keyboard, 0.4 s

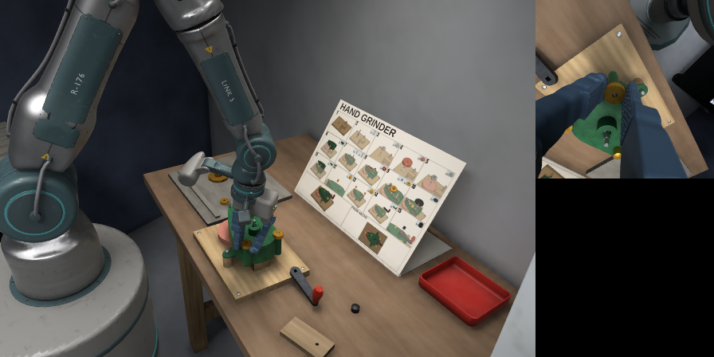R -53 647 760, -12 99 5, -93 -13 34, 23. Base. Camera 759, 0 54 84, 100 -1 0

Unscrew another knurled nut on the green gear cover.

> d2 s10 q51 x13
